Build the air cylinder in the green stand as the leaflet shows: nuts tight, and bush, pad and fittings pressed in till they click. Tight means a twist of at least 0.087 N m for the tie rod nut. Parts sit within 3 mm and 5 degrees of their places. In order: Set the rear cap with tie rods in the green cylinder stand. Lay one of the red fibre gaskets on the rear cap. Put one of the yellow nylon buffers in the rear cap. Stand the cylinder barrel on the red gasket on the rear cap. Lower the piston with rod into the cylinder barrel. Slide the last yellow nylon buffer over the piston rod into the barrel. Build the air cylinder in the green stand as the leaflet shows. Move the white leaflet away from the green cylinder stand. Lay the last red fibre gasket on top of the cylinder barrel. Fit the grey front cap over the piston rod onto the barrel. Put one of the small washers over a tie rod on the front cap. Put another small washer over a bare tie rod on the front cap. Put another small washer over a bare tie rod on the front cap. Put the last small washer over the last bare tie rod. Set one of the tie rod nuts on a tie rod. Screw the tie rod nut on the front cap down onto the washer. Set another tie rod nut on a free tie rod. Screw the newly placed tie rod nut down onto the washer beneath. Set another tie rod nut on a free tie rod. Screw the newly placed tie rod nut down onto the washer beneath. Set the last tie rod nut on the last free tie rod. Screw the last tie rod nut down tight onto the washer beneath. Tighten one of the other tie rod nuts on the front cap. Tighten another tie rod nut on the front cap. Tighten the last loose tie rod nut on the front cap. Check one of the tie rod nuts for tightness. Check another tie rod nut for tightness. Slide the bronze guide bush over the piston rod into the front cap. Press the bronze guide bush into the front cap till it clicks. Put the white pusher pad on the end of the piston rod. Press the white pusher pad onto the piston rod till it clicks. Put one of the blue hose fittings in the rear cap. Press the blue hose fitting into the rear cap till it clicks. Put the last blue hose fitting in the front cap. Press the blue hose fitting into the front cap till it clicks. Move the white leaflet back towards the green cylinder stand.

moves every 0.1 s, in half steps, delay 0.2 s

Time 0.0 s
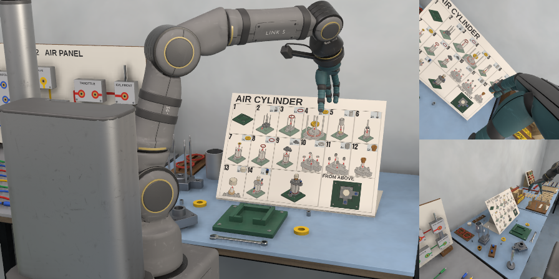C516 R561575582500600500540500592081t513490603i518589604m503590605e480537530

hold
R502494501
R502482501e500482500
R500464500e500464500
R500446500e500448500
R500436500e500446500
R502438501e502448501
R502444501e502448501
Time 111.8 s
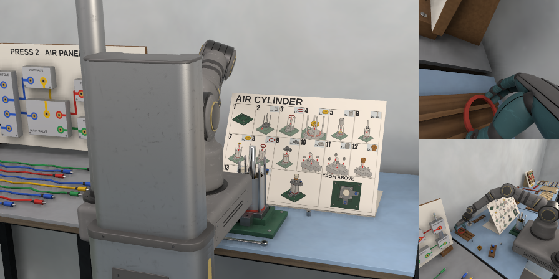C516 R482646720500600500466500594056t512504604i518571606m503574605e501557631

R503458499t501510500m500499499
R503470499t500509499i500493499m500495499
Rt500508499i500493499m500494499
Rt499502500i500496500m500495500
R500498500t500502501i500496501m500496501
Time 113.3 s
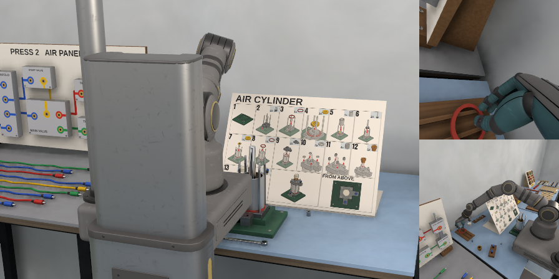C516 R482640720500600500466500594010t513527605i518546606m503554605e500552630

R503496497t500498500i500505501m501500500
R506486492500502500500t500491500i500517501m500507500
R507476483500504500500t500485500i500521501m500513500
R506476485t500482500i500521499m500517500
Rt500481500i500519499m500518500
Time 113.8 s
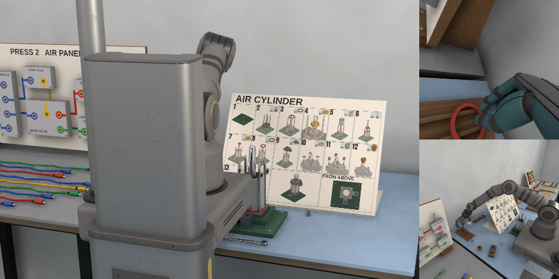C516 R482638720500600500467500594013t513526605i518551606m504553605e501552629

Rt500481500i500518499m500518500
R503500499t500483500i500517500m500517500
hold
Rt500494499
R501508498
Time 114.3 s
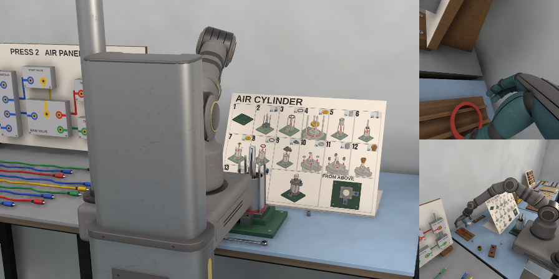C516 R483636718500600500468500595069t512499605i518581606m503580606e501548628

R501526498
R500540500
R500546500
R500540500
R501532498
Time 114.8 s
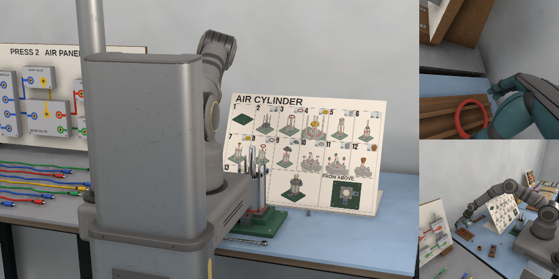C516 R483641718500600500468500595075t512496604i518584606m503583605e501550628

R501522498
hold
hold
Rm500499500
hold
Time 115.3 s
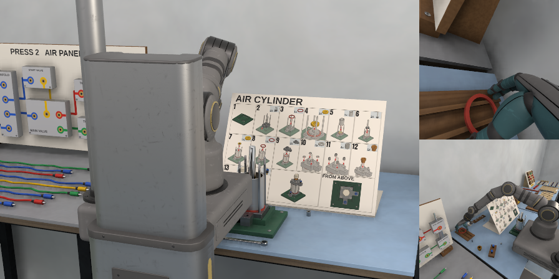C516 R483647718500600500468500595076t512496604i518584606m504584605e501555630

hold
Rt500506500i500496500m500495500
hold
Rm500495500
Rt500505500i500498499m500495500
R503500499t500505500i500497499m500495500
Rt500506500i500497499m500495500
Rt500505500i500495500m499494500
Rt500505500i500494500m499499500
Rt500501500i500497500
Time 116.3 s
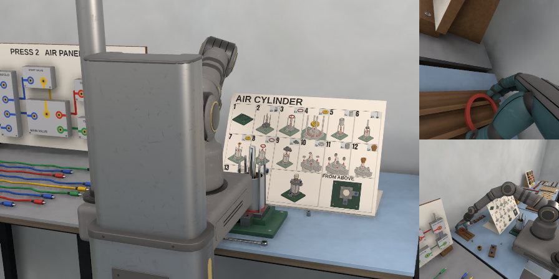C516 R483647718500600500468500595061t513505604i518577605m504580605e502555630

Rt501505500i500496500m500498500
Rt501510500i500494501m500496501
hold
Rt500510499i500492500m500495500
hold
hold
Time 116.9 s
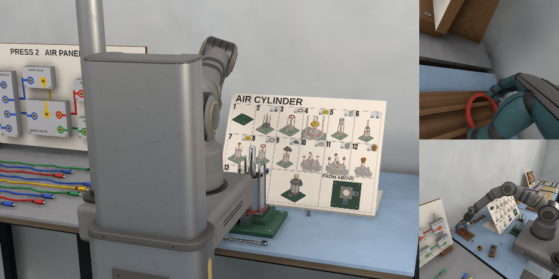C516 R483646718500600500468500595057t513508605i518575605m504579605e502555630

Rt501509500
hold
hold
R503486499
R503474499
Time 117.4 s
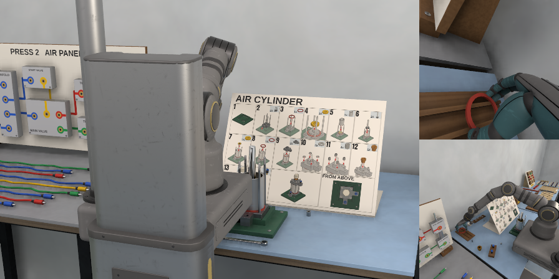C516 R483647718500600500468500595056t512508605i518575605m504578605e502555630

R502462501
R500460500
R500470500t502510499i499492500m500499500
hold
hold
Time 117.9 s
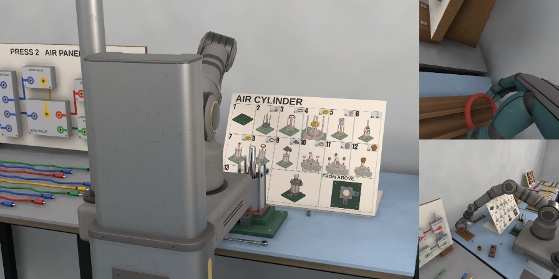C516 R483642718500600500468500595055t512508605i518575605m504577605e501552629

hold
hold
Rt500510499i500491500m500496500 B494498500
Rt500507499i500493500m500494500 B484495500
Rt499498500i500499500m500498500 B501500500
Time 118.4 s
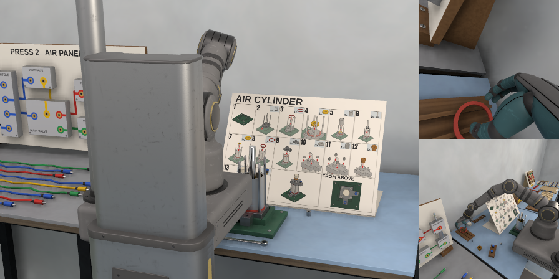C516 R483640718500600500468500595043t514516604i517568605m504576605e501550628

Rt499501501i500496500m500495500
Ri500496500m500495500
hold
Rt500503500i500496500m500495500
Rt500503500i500496500m500495500
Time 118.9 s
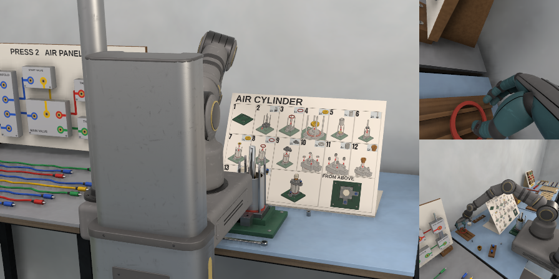C516 R483641719500600499468501595034t513519604i517562605m504570605e501551628

Rt500503500i500496500
Rt500503500i500496500m500496500
Rt500504500i500496500m500496500
Ri500496500m500496500
Rt500503500i500496500m500496500
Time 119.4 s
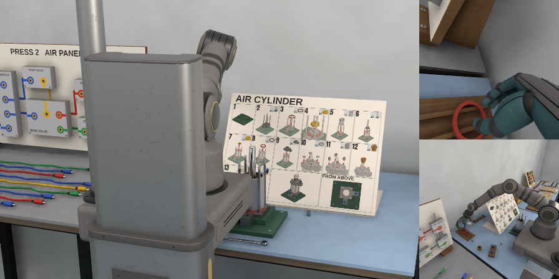C516 R483640718500600500468500595023t513523604i517555605m504562605e501550628

Rt500504500i500496500m500496500
Ri500496500m500496500
Rt500504500i500495500m500496500
Rt500504500i500495500m500496500
Rt500504500i500495500m500496500
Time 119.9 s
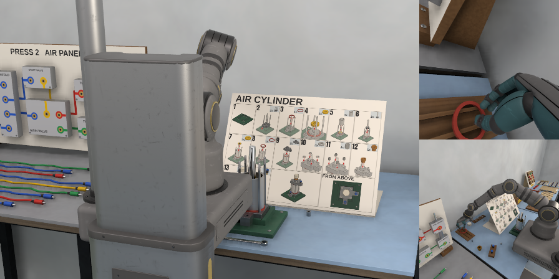C516 R483640718500600500468500595013t513528604i517550605m504557605e501550628

Rt500504500i500495500m500496500
Rt499504500i500496500m500496500
Rt499504500m500496500
R501482498t500493500i500510500m500502500
R501454498t500486500i500516500m500509500
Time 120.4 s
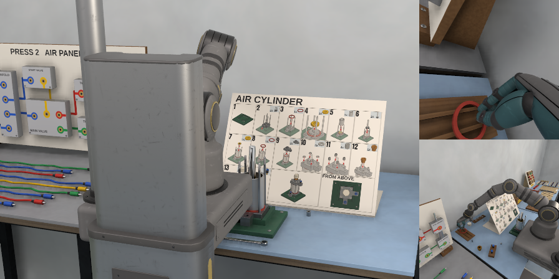C516 R483640718500600500468500595001t513533605i517543606m504550605e501550628

R502416501t500481499i500521500m500515500
R502388501t500482499i500519499m500516500
R503368499
R502360496t500493500
R517360486498504499500
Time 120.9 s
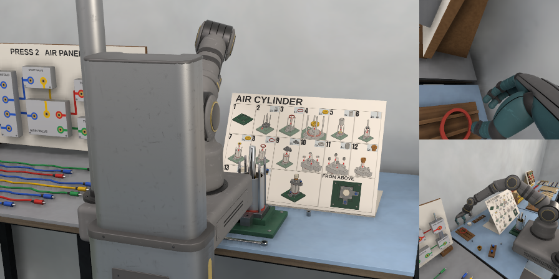C516 R483626718500600500468500595037t513515604i517565606m504565605e500544625

R544364469498510499500
R578378446496518500500
R602396429494526499500
R616416417492530499500
R624432409490532498500
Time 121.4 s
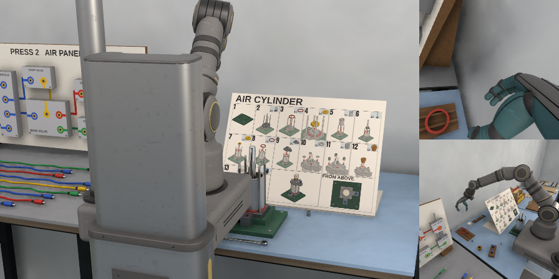C516 R491597712500600499474501597046t512510604i517569605m504568605e499530614

R630444406489532500500
R632454405489532500500
R635462403491534501500
R635468403491534501500
R637472404491534501500
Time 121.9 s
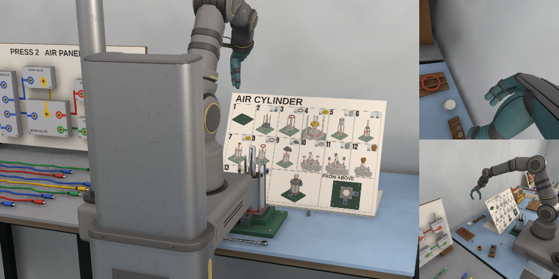C516 R518583692500600493498507600046t512510604i517569605m504568605e501519597

R637478404489534500500
R634486405489532500500
R632492406491532501500
R616504417493528501500
R591516435495522502500
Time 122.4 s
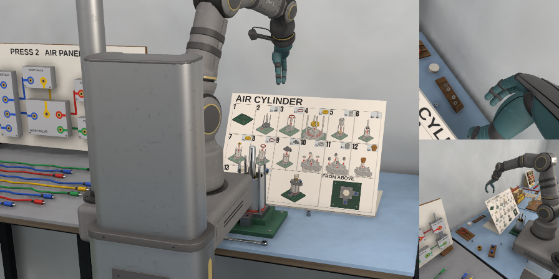C516 R544578674497599487520513597046t512510604i517569605m504568605e502516588

R557520459496514500500
R528514481497508501500
hold
hold
hold
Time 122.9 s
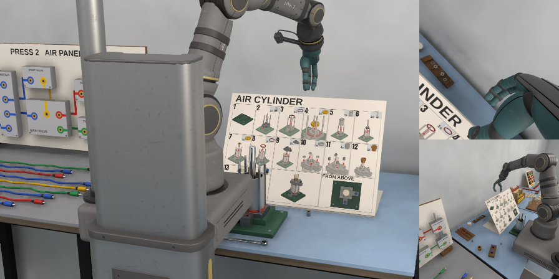C516 R562581660494599484535517592046t512510604i517569605m504568605e505516587

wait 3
R499500502
hold
hold
R501516492
R501532483
R497544477
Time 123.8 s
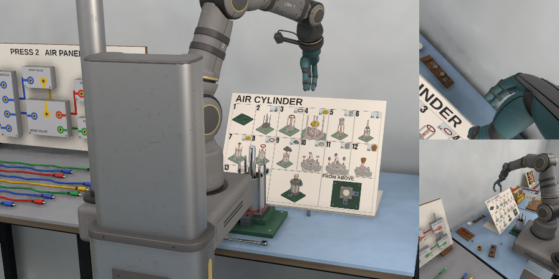C516 R562581661494598484535517592046t512510604i517569605m504568605e506517587

R494544478
R493540480
R494534482
R497522488
hold
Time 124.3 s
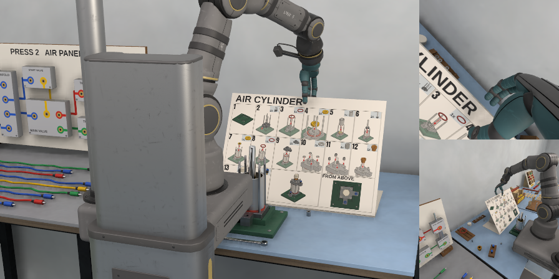C516 R561590656494598484535517592046t512510604i517569605m504568605e505516586

hold
R500500500
hold
Rt500504500i500497500m500498500
Rt500506500i500495500m500495500
hold
Rt500505500i500495500m500495500
Rt500504500i500496500m500495500
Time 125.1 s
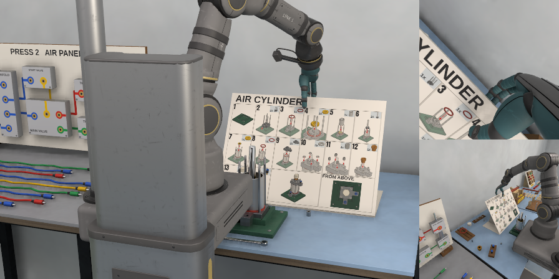C516 R561592655494598484535517592041t513513604i517566605m504567605e505516585

Rt500504500i500496500m500495500
Rt500504500i500496500m500495500
Rt500504500i500496500m500495500
Rt500504500i500496500m500496500
Rt500504500i500496500m500495500
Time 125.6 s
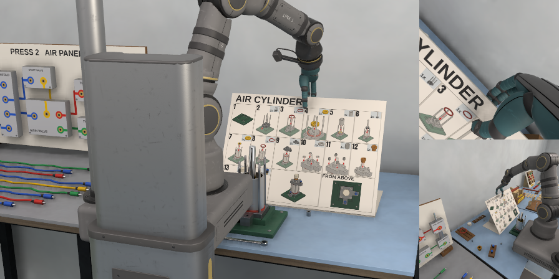C516 R561592655494598484535517592028t513519604i517560605m504559605e505516585

Rt500504500i500496500m500495500
Rt500504500i500496500m500495500
Rt500504500i500496500m500495500
Rt500504500i500496500m500495500
Rt500504500i500496500m500495500
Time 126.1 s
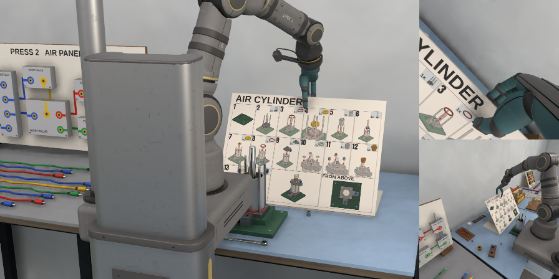C516 R561592655494598484535517592017t513524605i517555605m504552605e505516585

Rt500505500i500496500m500495500
Rt499500500i500496500m500495500
Rt500499500i500496500m500496500
Ri500496500
Ri500495500
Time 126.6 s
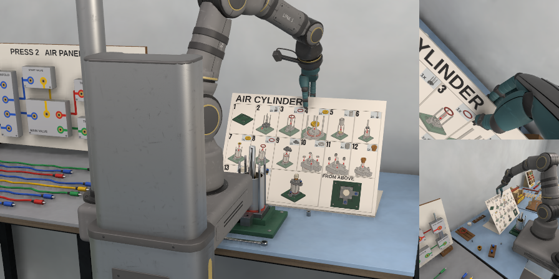C516 R561592655494598484535517592006t513528605i517549605m504545605e505516585

Rt500503499i500498500
Rt501517494i500491496m500495497
Rt503531486i499483490m500490494
Rt505537478i498479486m501486491
Rt505534480
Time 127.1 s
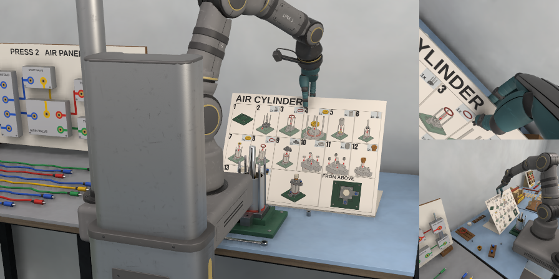C516 R561592655494598484535517592001t513529604i517542605m504542605e505516585

hold
Rm501485491
hold
hold
R496492485
R489482469
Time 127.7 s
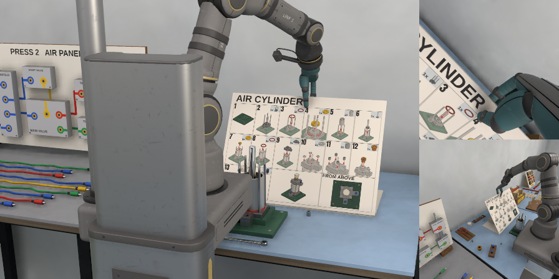C516 R561592655494598484535517592000t513533603i518542604m503542605e505516585

R484476456
R482476451
R482478451
R481478453
R482478455
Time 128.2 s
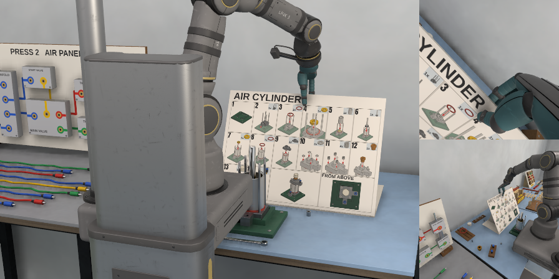C516 R559588649494599484535517592000t513533603i518542604m503542605e500514581

R485476459
R490466472
R497454486
R506450496498504499500
R514454497498512499500
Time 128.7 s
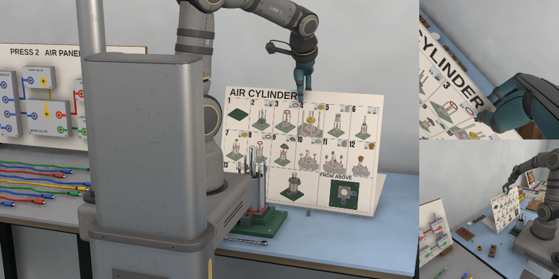C516 R555584639494599484535517592000t513532603i518542604m503541605e493512575

R522466494500522500500
R528478490500530500500
R533490488500534500500
R536494487500534500500
R536496487500534500500
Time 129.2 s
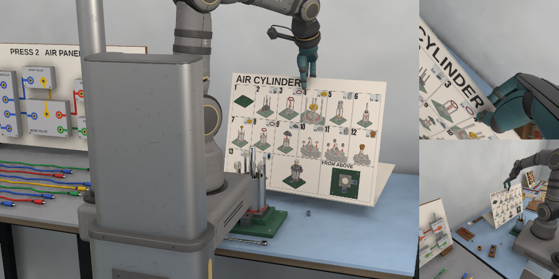C516 R557575638493599484542517589000t513532604i518542604m503541605e491512574

R536496487500534500500
R536498487500536500500
R536498487500536500500
R536498487500536500500
R535498489498534499500
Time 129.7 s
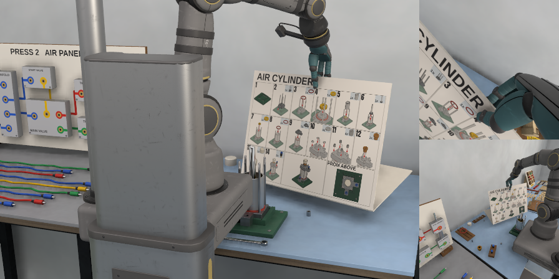C516 R565575635488598487566517573000t513532604i518542604m503541605e493512575

R535500489498534499500
R535502489500534500500
R534504486500536500500
R534506486500534500500
R526512490500528500500
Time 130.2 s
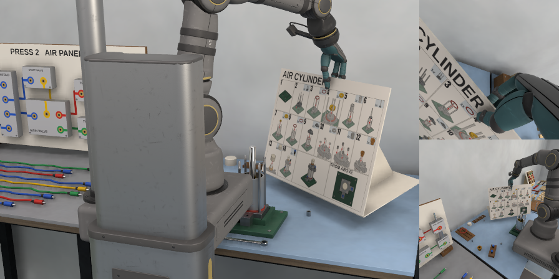C516 R572575633486598490581518556000t513532604i518542604m503541605e496512576

R520518493500520500500
R511526496
R505530498
R500530500
R502530501
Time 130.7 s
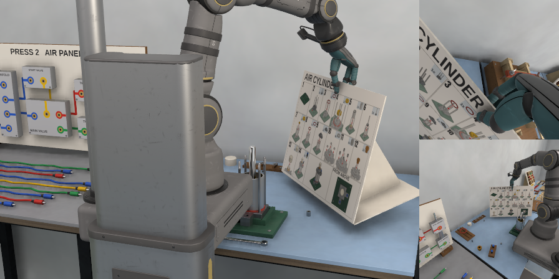C516 R578578631484598493591518537000t513532604i518542604m503540605e499513578

R511526505
R523522508
R531516513
R538514514
R537514516
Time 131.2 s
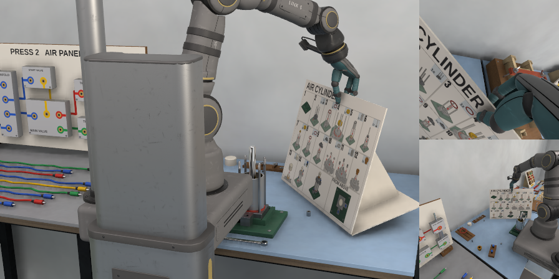C516 R579584631484598493591518537000t513532604i518542604m503540605e501514580

R539516517
R535516515t503533480i498480488m502486490
R531516513
R528514512
R524514510
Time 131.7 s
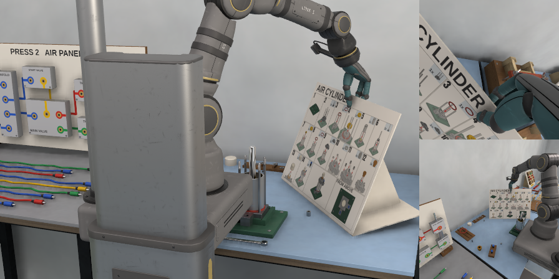C516 R587587634483598494591518537000t513532604i518542604m503541605e509517584

R524514510
R520512509
R515510506
hold
hold
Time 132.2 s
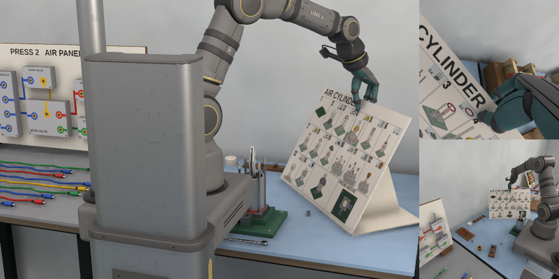C516 R593591636483598493591518537000t513533603i518542604m503541605e514520587

hold
Rt502525487i499484491m501488492
Rt500509497i499494498m501496498
Rt500499500i500501500m500501500
Rt500499500i501501500m499501500
R500500500t500498499i501501499m499501499
Rt500498499i500502499m500502499
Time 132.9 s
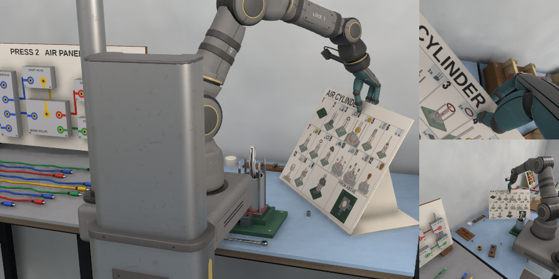C516 R594591637483598494591518537000t513531604i517544605m504543606e515520588

Rt500494500i500505500m500507499
Rt500489501i500513500m500515499
Rt500485502i500518501m500519500
Rt500489501i500513501m500514501
Rm500507501
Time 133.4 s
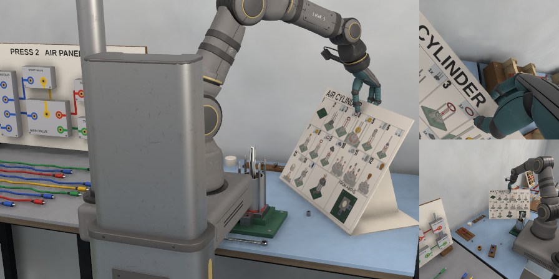C516 R594591637484598494591518537017t513524604i518553605m503554604e514520588

hold
hold
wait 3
R511482505t500495500i500506500m500505500
R520462509t500489500i500511500m500511500
R528446512t500484500i500516500m500515500
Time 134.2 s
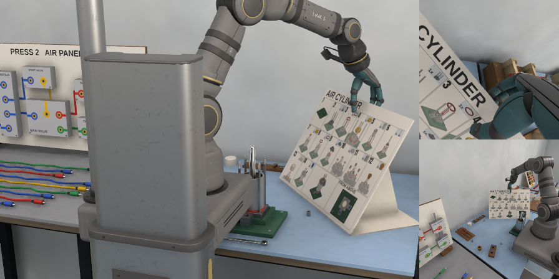C516 R594591637484598494591518537036t513515604i518563605m503564605e514520588

R528444512t500484500i500515500m500515500
R516452513500498500500
R499460517501492498500t500495500
R464468533501478498500
R433474550502462496500
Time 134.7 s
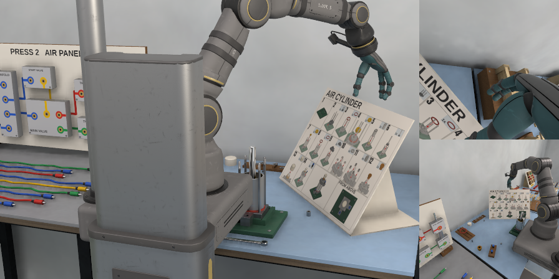C516 R599581639484598493591518537074t512496604i518583606m503582605e517522589

R398480570502446496500
R379484583502436494500
R367488591503430497500
R365494592503428497500
R364498589505426498500
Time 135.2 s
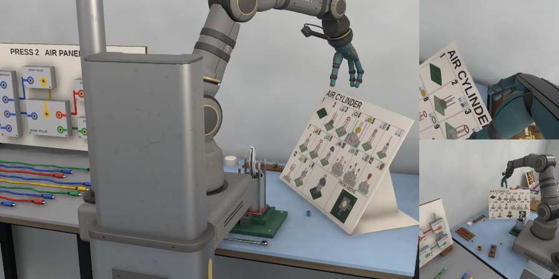C516 R584577650489599490577515562075t512496605i518583606m503583605e510518587

R365500590505426498500
R365502590507426499500
R365506590504428500500
R365508590506428501500
R365510590506428501500e520516530
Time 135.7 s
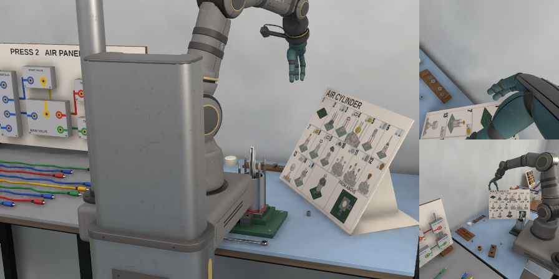C516 R555576669497599490534511593075t512496605i518583606m503583605e504516586

R365512590506428502500
R367514591506428502500
R367518591506428502500
R367522591507428503500
R368528589507428505500
